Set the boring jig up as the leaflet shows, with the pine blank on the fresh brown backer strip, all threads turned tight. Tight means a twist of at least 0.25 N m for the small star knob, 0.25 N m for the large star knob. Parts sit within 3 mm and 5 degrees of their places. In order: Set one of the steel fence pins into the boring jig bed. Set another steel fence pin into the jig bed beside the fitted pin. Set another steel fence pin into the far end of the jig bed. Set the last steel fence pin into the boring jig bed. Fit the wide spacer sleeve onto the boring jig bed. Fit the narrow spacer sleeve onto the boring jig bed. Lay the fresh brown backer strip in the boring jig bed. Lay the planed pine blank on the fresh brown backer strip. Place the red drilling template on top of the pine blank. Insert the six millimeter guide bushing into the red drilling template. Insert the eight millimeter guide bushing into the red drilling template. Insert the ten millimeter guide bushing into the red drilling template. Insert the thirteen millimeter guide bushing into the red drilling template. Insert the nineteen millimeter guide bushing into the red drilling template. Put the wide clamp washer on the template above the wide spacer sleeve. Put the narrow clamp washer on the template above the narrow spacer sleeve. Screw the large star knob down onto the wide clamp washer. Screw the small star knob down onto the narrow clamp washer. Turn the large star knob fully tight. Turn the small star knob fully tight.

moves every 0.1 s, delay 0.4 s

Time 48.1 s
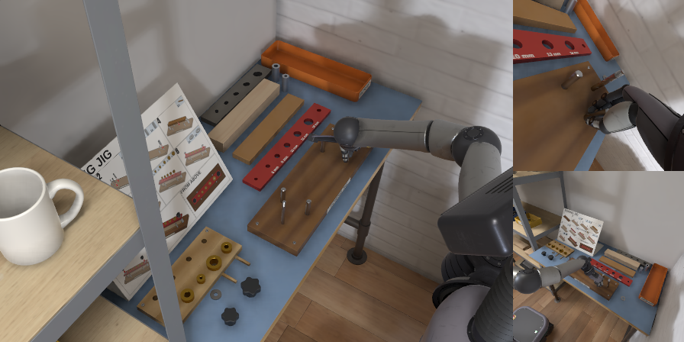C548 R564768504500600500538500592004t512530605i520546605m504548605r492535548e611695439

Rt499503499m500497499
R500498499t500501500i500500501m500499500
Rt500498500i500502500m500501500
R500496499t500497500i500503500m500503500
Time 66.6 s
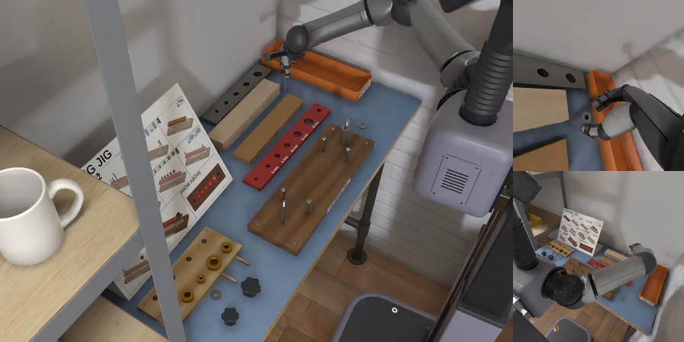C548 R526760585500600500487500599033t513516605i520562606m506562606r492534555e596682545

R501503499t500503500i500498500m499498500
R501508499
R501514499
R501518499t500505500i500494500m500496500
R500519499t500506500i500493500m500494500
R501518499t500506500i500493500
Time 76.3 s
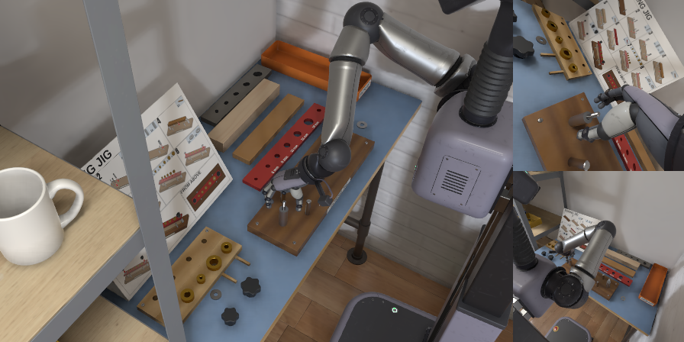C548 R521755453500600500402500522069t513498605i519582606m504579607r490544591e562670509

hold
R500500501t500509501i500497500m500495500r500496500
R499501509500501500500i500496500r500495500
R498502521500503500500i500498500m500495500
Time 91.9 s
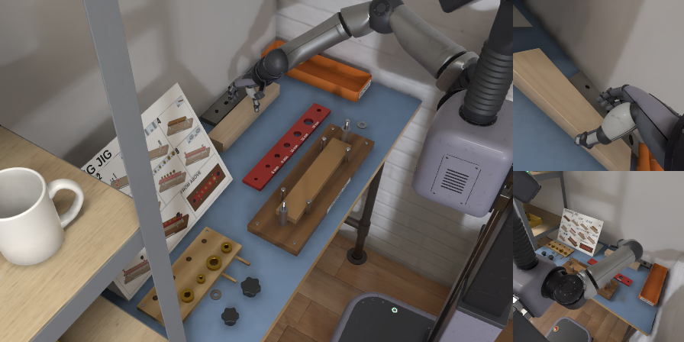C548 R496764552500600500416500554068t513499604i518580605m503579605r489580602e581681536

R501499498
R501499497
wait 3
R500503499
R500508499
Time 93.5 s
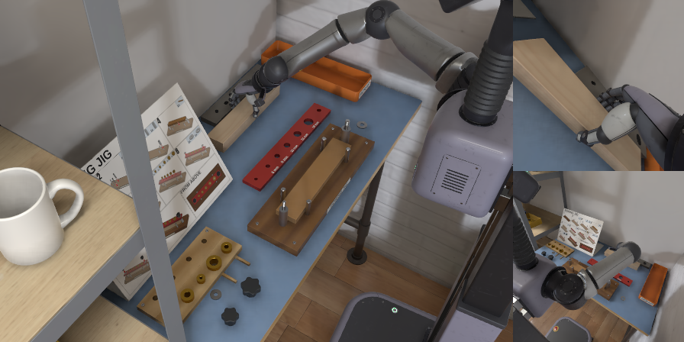C548 R496770552500600500416500554057t513504604i518574605m503574605r489575602e579685535

Rt501526496i500486499m500492499r500497500
Rt502527496i500485499m500492499r500496500
Rt502527495i499484499m500490499
Rr501495500
hold
R501494499
R501485499
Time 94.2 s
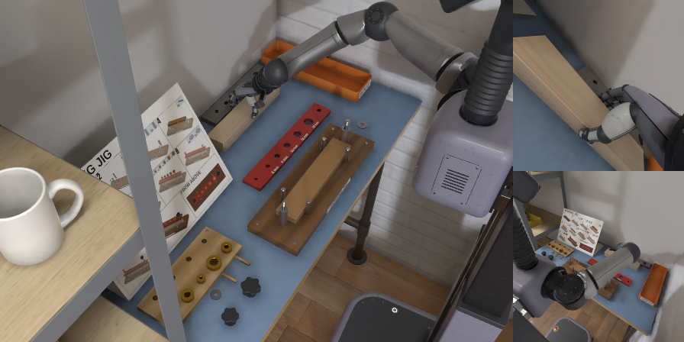C548 R496771552500600500416500554051t513508604i517572605m503572605r490573602e578685535

R500472499
R500460499
R500456498
R501461498
R500471498
hold
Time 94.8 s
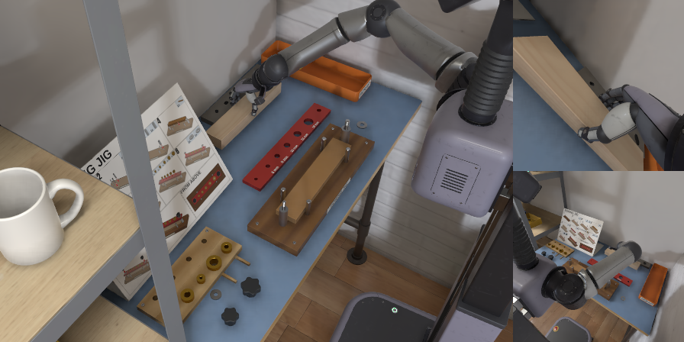C548 R496765552500600500416500554051t514508605i517572605m503572605r490572602e580681536

Rt499527495r500496500
hold
hold
B499501500
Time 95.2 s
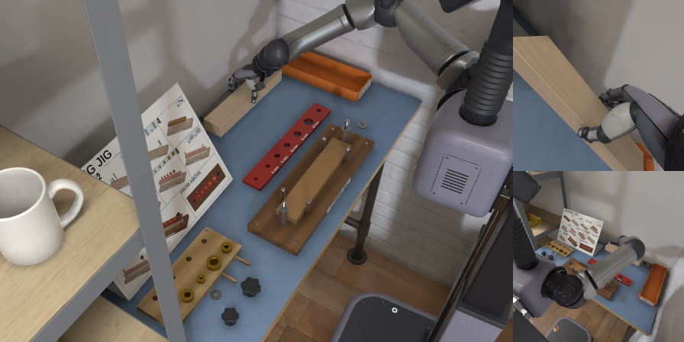C548 R496755552500600500416500554051t514508605i517572605m503572605r490572602e583676536

B492504500
B479509500
B464515501
R504494495501500500500 B453520501
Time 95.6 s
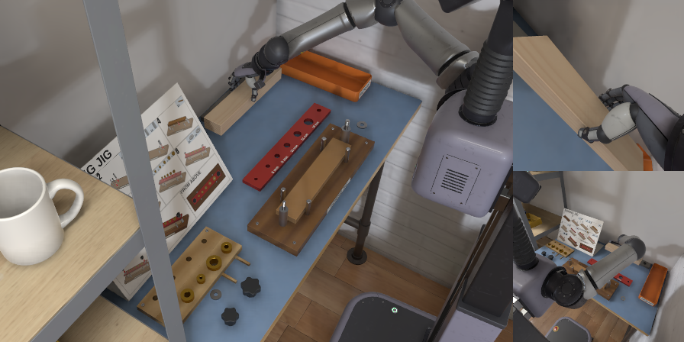C548 R496755552500600500416500554051t513508605i517572605m503572605r489572602e583676536

R504495495 B448523501
B448523501
B454520501
B464515501
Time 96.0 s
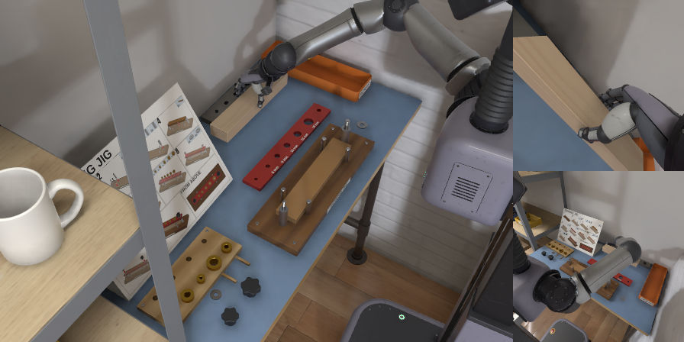C548 R504755541500600500416500554051t513508605i517572605m503572605r489572602e592675525

B478509501
hold
hold
hold
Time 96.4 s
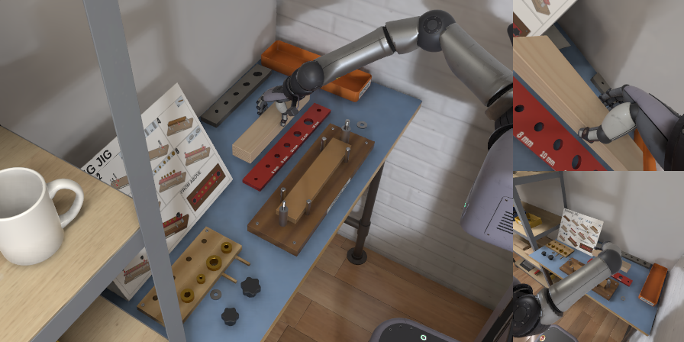C548 R518754523500600501416500554051t513508605i517572605m503572605r489572602e604676509

hold
Rt499527495i501484499
hold
hold
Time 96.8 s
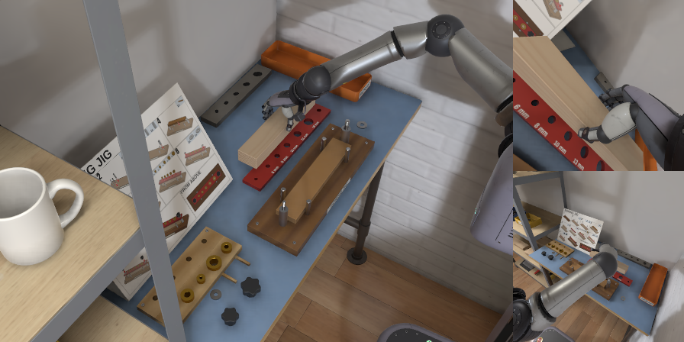C548 R518755523500600500416500554051t513508605i517572605m503572605r489572602e606676507

hold
hold
hold
hold
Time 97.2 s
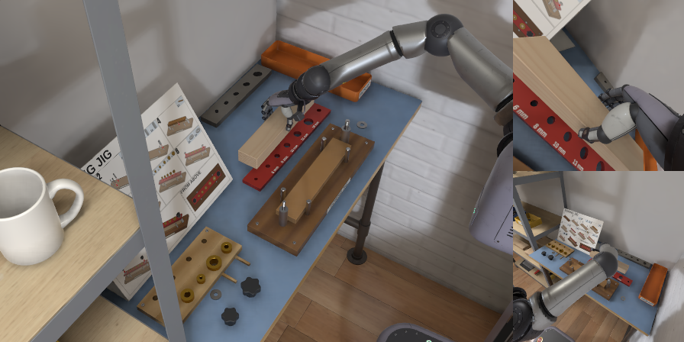C548 R519755522500600500416500554051t513508605i518572606m503572605r489572602e606676507

R501485498
R503473494
R513466480
R524468464
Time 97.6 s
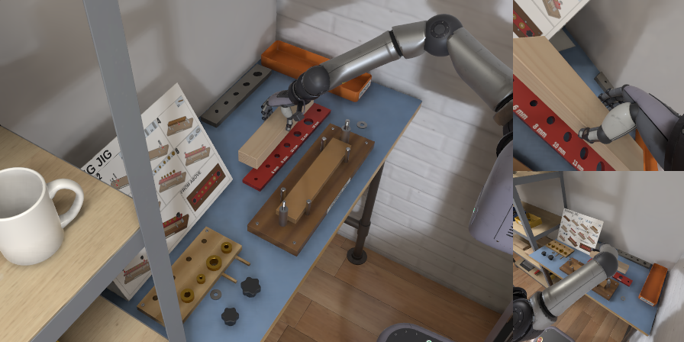C548 R519755522500600500416500554051t512508605i518572606m503572605r489572602e606676507

R534475450
R539481443
R541486439500501500500
R541490439
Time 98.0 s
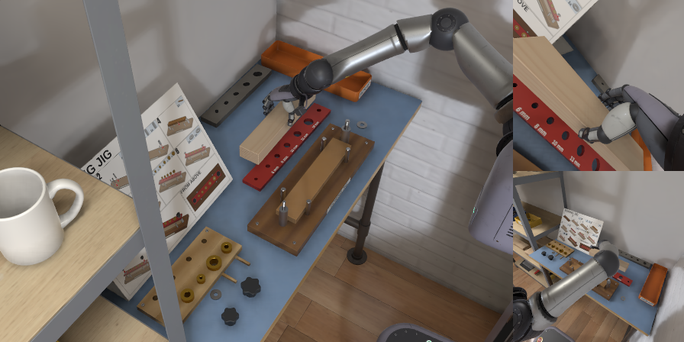C548 R522747518500600500416500554051t512508605i518572606m503572605r489572602e610669507

R538498443e511487498
R534507449
R523518465
R512524480
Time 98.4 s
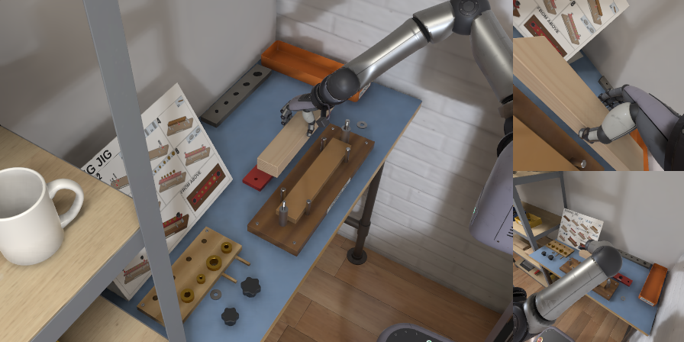C548 R534742499500600501416499554051t512508605i518572606m503572605r489572602e616660506

R504520492
Rt501528495i499485498m501491499
hold
hold
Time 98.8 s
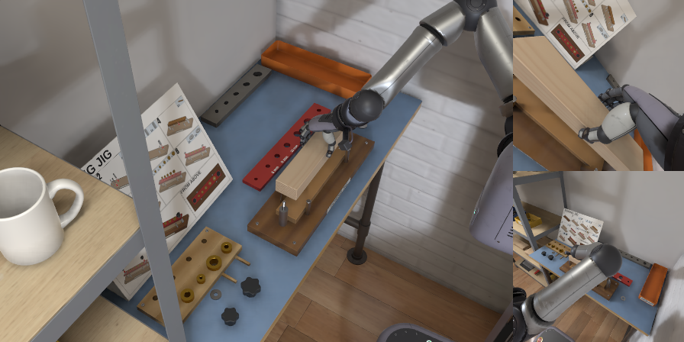C548 R542746486499600501416499554051t512508605i518572606m503572605r489572602e616660506

hold
R500500498
R500501499
R500503499
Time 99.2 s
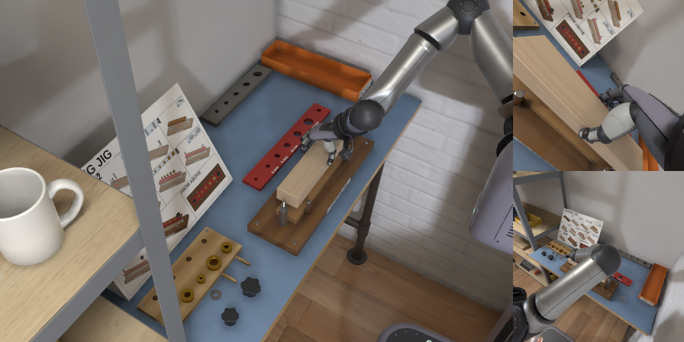C548 R542749486500600500416500554051t512508605i518572605m504572606r489572602e615661506

R501503499
R501504498
R501505498
R500506498
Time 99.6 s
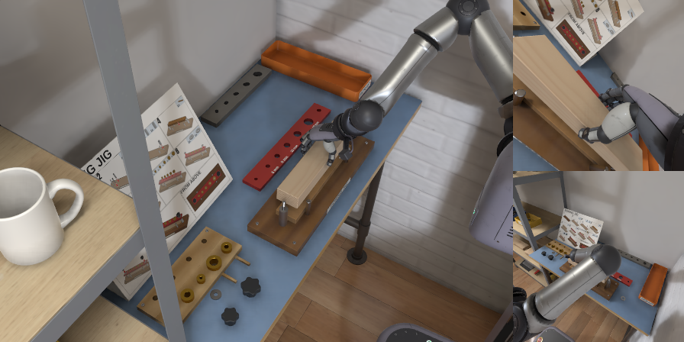C548 R542750486500600500416500554051t512508605i518572605m504572606r489572602e614662506

R500506499t502528495
R500506499
R500506499
hold
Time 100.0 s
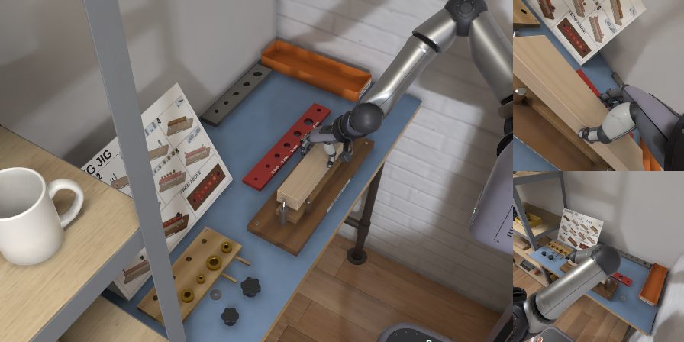C548 R542752486500600500416500554051t512508605i518572605m504572606r489572602e613663506

hold
hold
hold
R501506499501500500500
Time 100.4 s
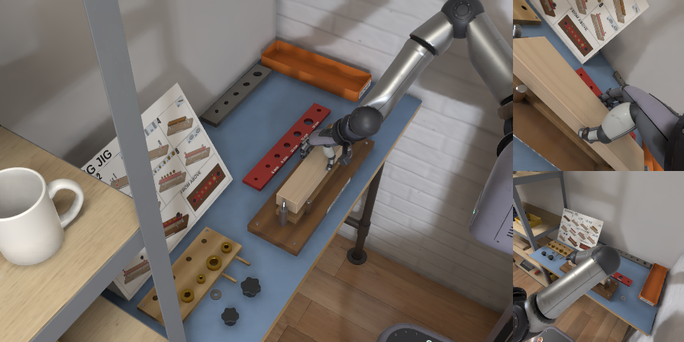C548 R542754486500600500416500554051t513508605i518572605m504572606r489572602e612664506

R501513499
R502517499
R501514499501499500500
hold
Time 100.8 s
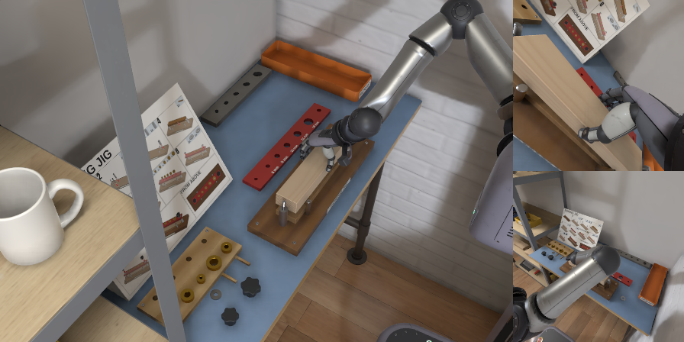C548 R542755486500600501416500554051t513508605i518572605m504572606r489572602e612664506

R501503499
hold
hold
hold
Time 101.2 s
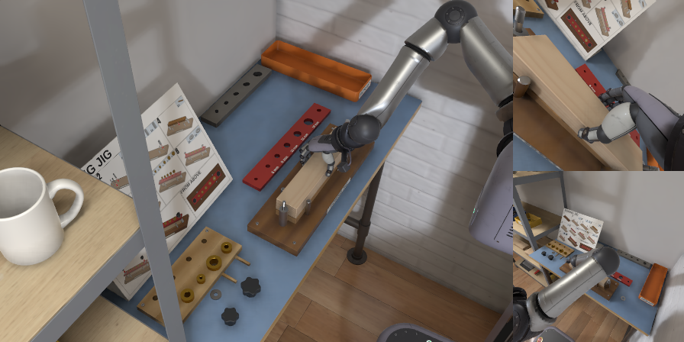C548 R543760486500600501416499554051t513508605i518572605m504572606r489572602e610667506

hold
Rt501521497i500488499m500494499r500497500
Rt500507500i500496500m500498500r500499500
Rt500499500i500501500m500501500r500501500
R500496498t500498500i500502500m500502500r500502500
R500486498t500497500i500503500m500503500r500504500
R499476501t500496500i500504500m500504500r500505500
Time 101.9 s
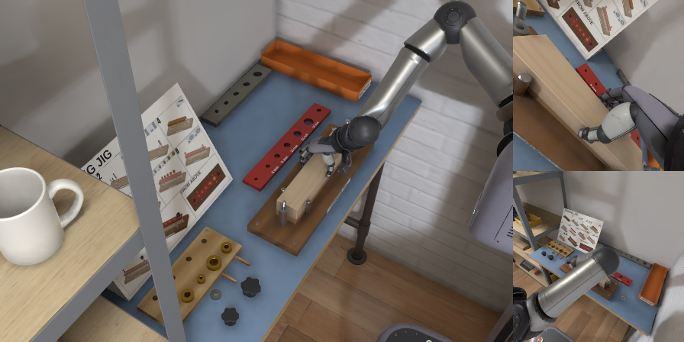C548 R543760486500600502415499553052t513508605i518572605m504572606r489572602e610668506

R493473516500501500500t500492500i500507500m500506500r500506500e514487502
R486477533t499494500i500504500m500504500r500504500e515492505
R479488549500502500500t499497500e510502507
R476501557499502500500
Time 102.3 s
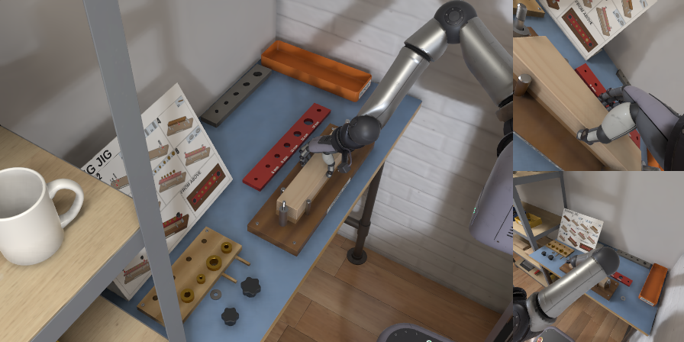C548 R543758486500600502415499553058t513504605i518575605m504575606r489575602e611665506

R475515558t500501500
R476526555
R478534551500501501500
R480538546500502501500
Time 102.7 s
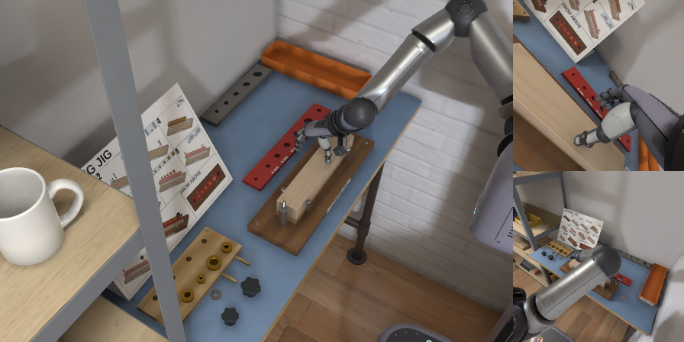C548 R538752497500600501416499555069t513498605i518580605m503579606r489580602e615665508

R484537536
R489531525
R494520513
hold
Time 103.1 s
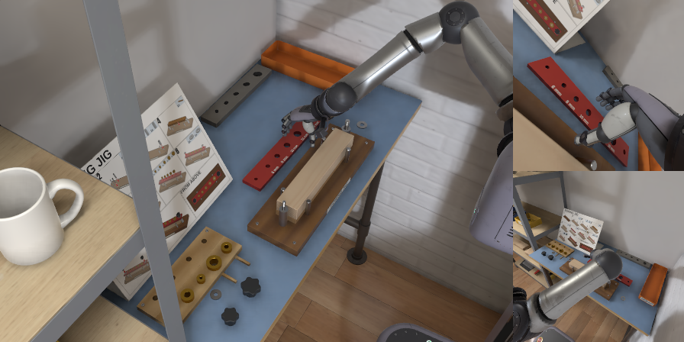C548 R531760515500600500417500556068t513499605i518579605m503579606r489580602e610673509

hold
hold
hold
R500504499
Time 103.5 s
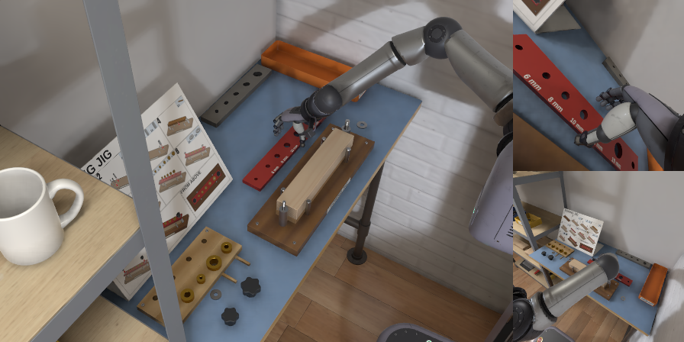C548 R527770523500600500418500557068t513499605i518579605m503579606r489580602e606680508

R500510499t500503500i500496500m500497500r500497500
R500514499t500504500m500496500r500496500
R500514499i500496500m500496500r500496500
Rt500503500i500496500m500495500r500496500
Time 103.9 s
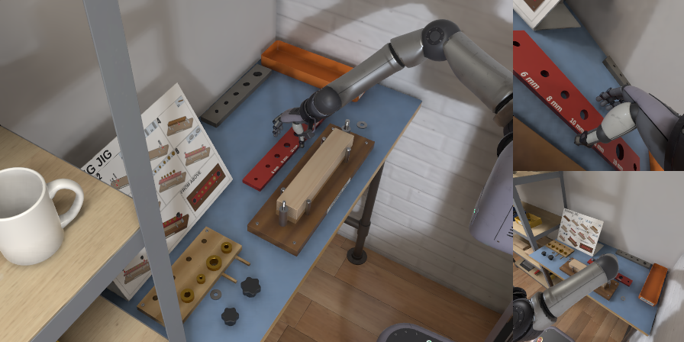C548 R527771524500600500418500557068t513499605i518579605m503579606r489580602e606680508

Rt500503500i500496500m500495500r500496500
R500501499t500503500i500495500m500495500r500495500
Rt500503500i500501500m500500499r500495500
Rt500499500i499500500m500500499r500494500
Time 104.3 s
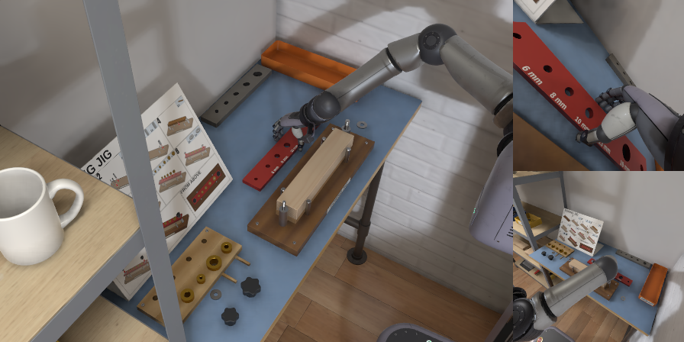C548 R527775524500600500418500557059t513503605i518574605m504575606r489576602e604683508

Rt500510500i500495500m500497499r500499500
R501499499t501520498i500488499m500494499r500497500
Rt501527496i500486498m500492499r500496499
hold
Rt501526496i499484498m500490499
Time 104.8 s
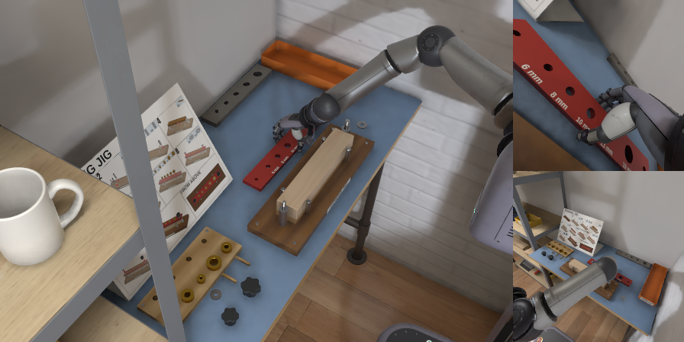C548 R527776524499600500418499557056t513504605i517573605m504572605r489571602e604684508

Rr501495500
Rm500491499
R500498500t501527496
hold
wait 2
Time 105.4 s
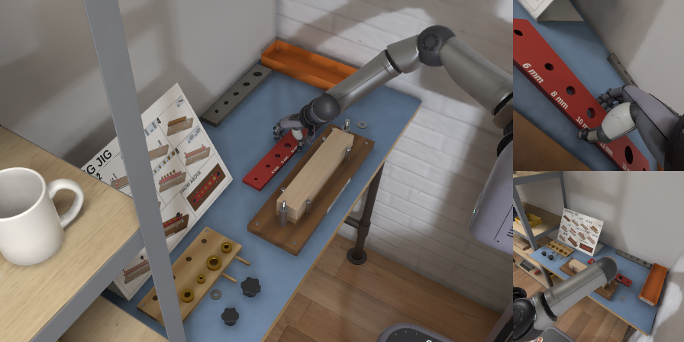C548 R527776524500600500418500557051t513506605i517570605m503570605r490570602e604683508

hold
R501486497
R502473494e509483503
R507459483500499500500e515472504
R512452469e520466504
R518451457500498500500t499527496r500496500
R520452451
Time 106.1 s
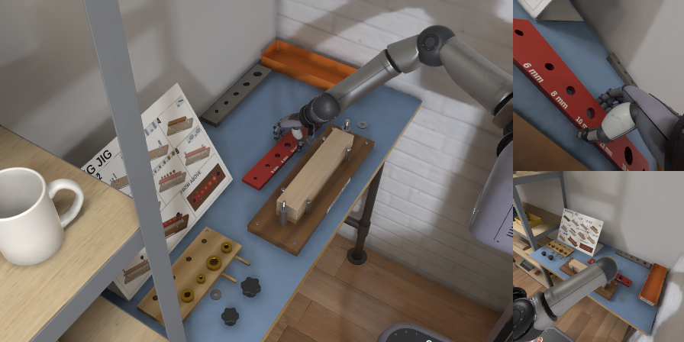C548 R527774524500600500418500557051t514506605i517570605m503570605r490570602e605681508

R522454448500498500500
R522457447500498500500
R523463445500498500500
R523471445500498500500
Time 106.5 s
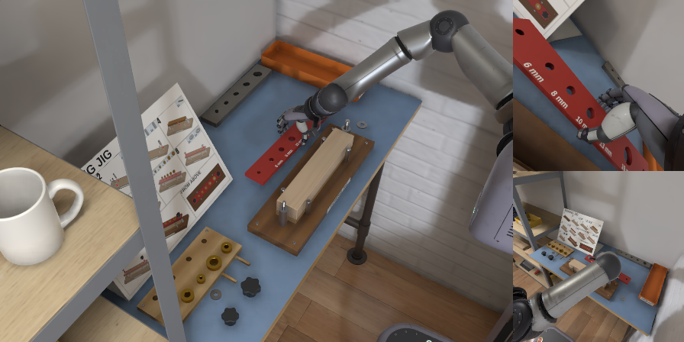C548 R531760515500600500417500556051t514506605i517570605m503570605r489570602e612670509

R520484452
R515495464
R509501478
hold
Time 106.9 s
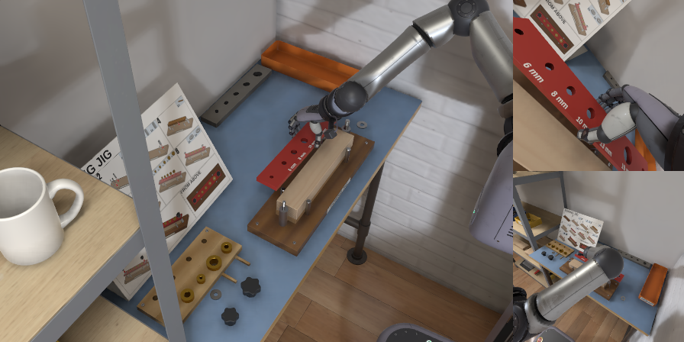C548 R537747498499600500416499554051t513506605i517570605m503570605r489570602e617661507

hold
hold
hold
hold
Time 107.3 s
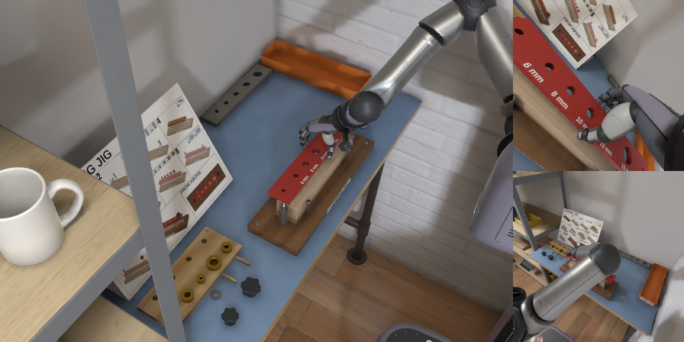C548 R542745487499600500416499553051t513506605i517570605m503570605r489570602e616658505

hold
R500499498
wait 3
R501500498500499499500
R501501498499498499500
R501502498
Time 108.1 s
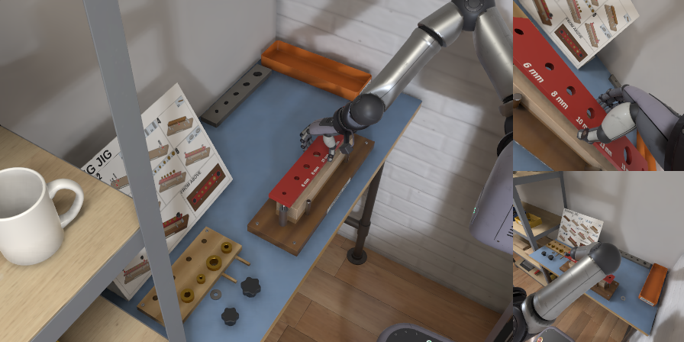C548 R542746487499600500415499553051t513506605i517570605m503570605r489570602e616659505

R500502499
R500502499
R499501499
R500501499t498527495i501485498
R501500499
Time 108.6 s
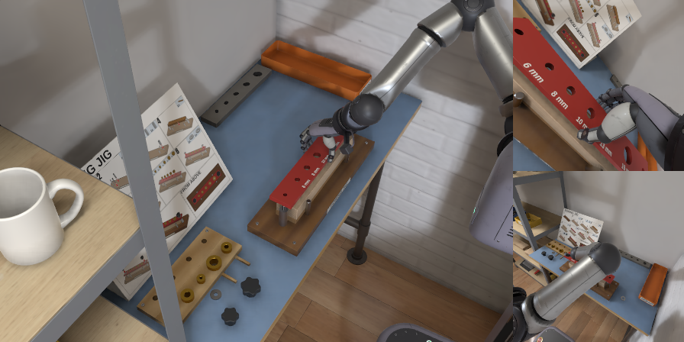C548 R542747486500600499415501552051t513506605i517570605m503570605r489570602e616659505

hold
R502500498
Rt501527496i499486499
R501500497
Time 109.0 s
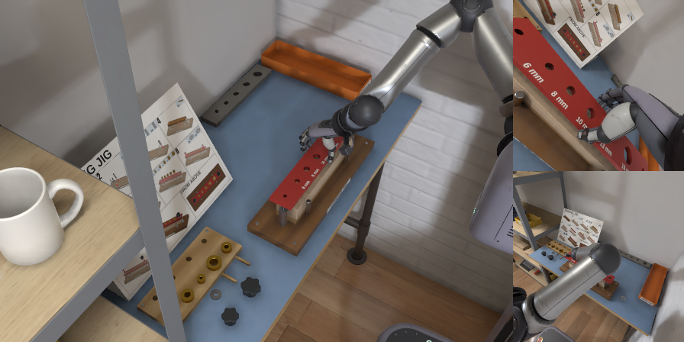C548 R542748486500600499415501552051t512506605i518570605m503570605r489570602e615660505

R500500498
R499500498
R499500499
R499501499500501499500
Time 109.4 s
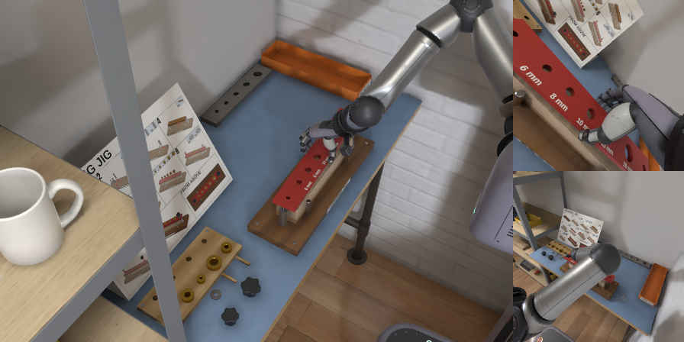C548 R542748486500600499415501552051t511506604i518570605m503570605r489571602e615660505

R500502499501501499500t502527496
R500503499
R501503499501499499500
R501503499
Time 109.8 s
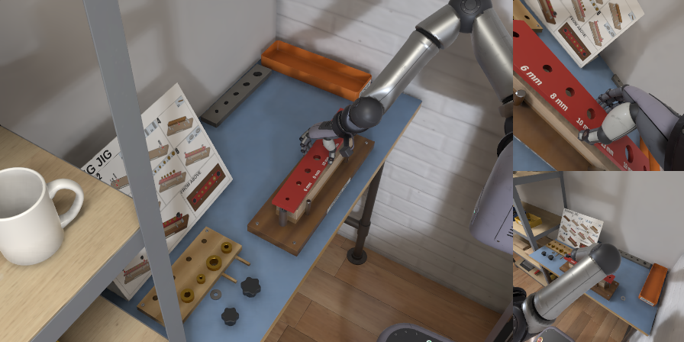C548 R542749486500600499415501552051t511506604i517570606m503570605r489571602e615660505

R501503498501499499500
R501504498e499505502
Rt503528496e498505501
R500504499
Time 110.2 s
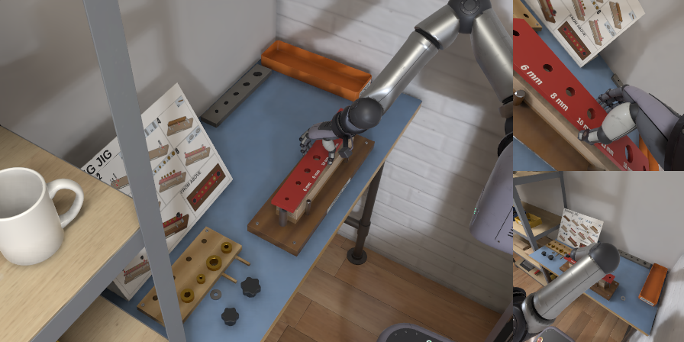C548 R542749486501600500415501552051t512506604i517570606m503570605r489571602e614660505

R500504500
hold
hold
R500498500
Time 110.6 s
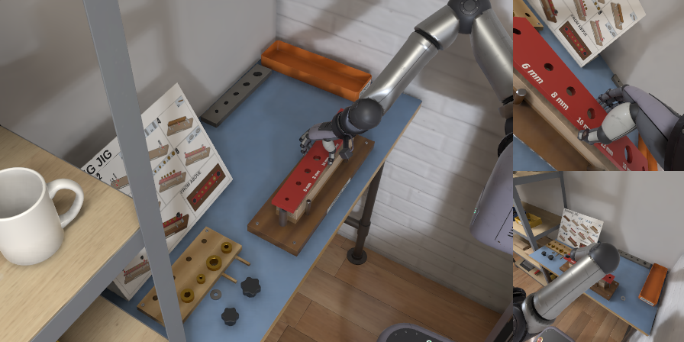C548 R542749486501600501414500552051t512506605i517570605m503570605r489570602e614660505

R500493499
R499488499
R500484498
R501487498
Rt499527496i500485498
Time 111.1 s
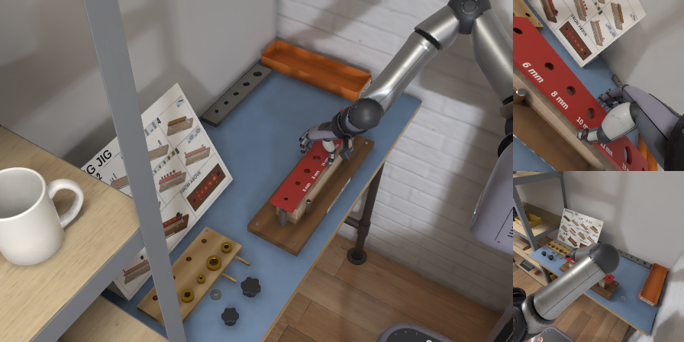C548 R542749486502600501414501551051t514506605i517570606m503570605r489570602e614660505

hold
hold
R500501499499500501500
R501503500499500502500
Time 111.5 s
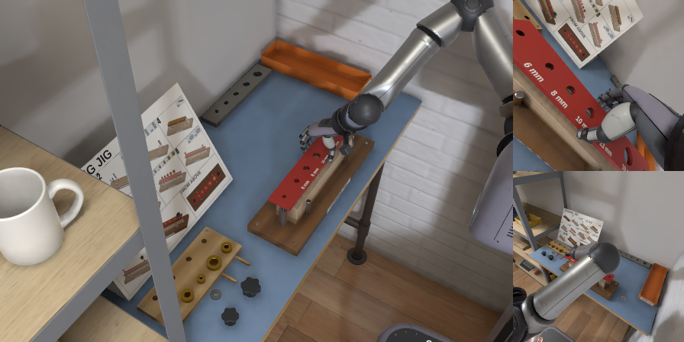C548 R542745486502600501414501552051t514506605i517570606m503570605r489570602e616658505

R501504500498500502500
R501503500
R500502499
R499502499
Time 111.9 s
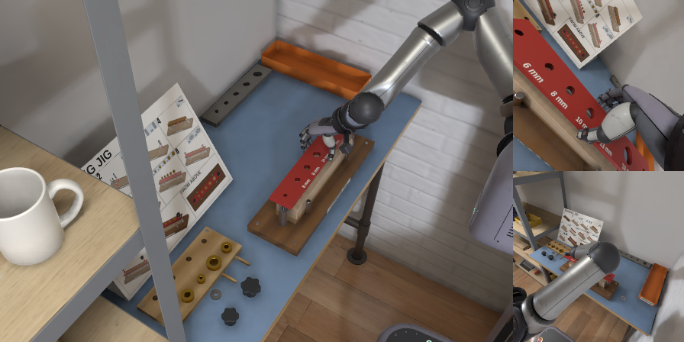C548 R542745486501600500414501552051t514506605i517570606m503570605r489570602e616659505

R500501499
R501501499
hold
R502500498
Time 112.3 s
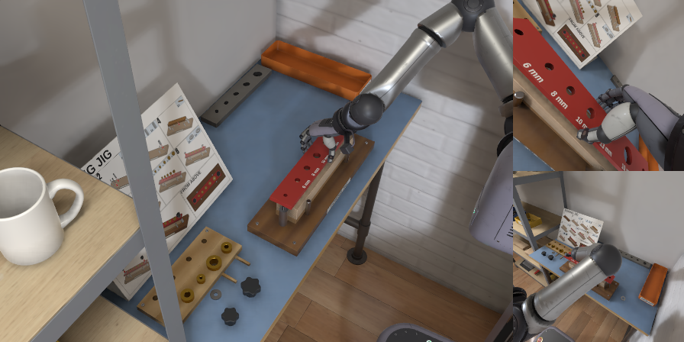C548 R542747487500600499414501551051t513506605i517570606m503570605r489570602e616660506

hold
R500500497
hold
R499500498
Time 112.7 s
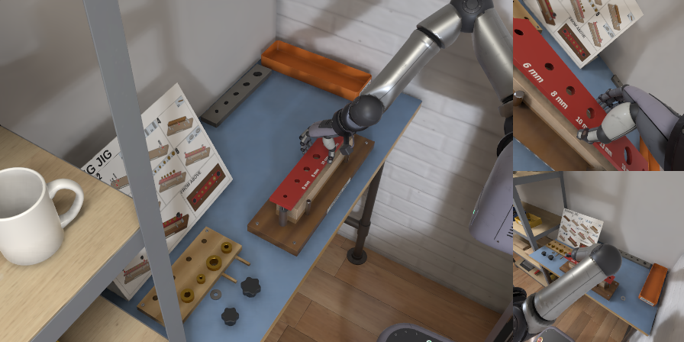C548 R542748487500600499414500552051t513506605i517570606m503570605r489570602e616660506

R499501499
R499501500501501500500
R500501500
R500501499t499527495m501491498
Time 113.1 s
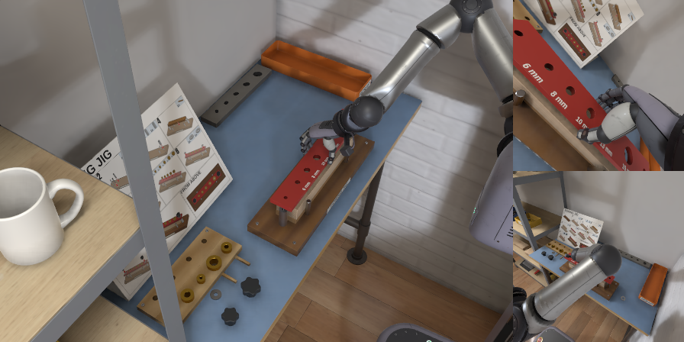C548 R542748486500600499414500552051t513506605i517570606m503570605r489570602e616660506

R501501498501500499500
R502500498501499499500
hold
R501499498501499500500
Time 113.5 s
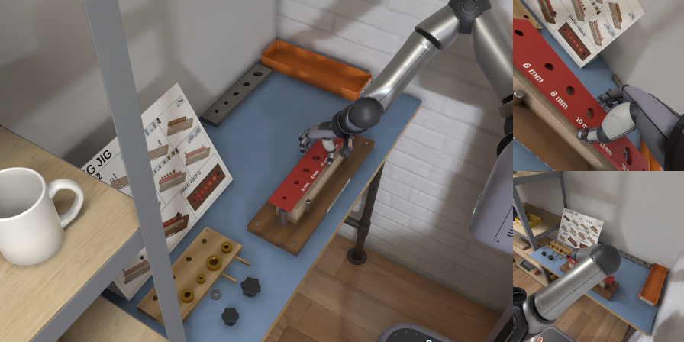C548 R542749487500600499415500552051t513506605i518570606m503570605r489570602e615661506

hold
R500499498501500500500
hold
hold
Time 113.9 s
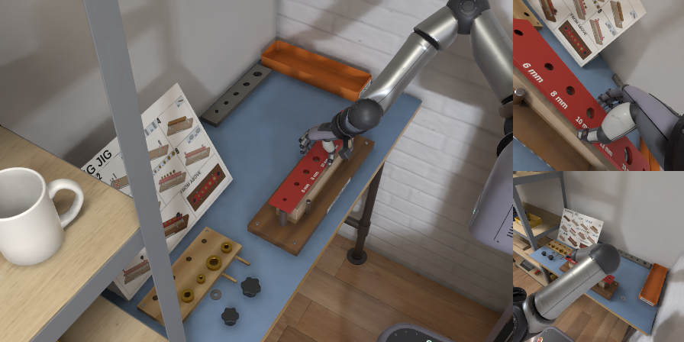C548 R542750486501600500414501552051t513506604i518570606m504570605r489570602e614661505

hold
R500501498
R501504498
R501506499
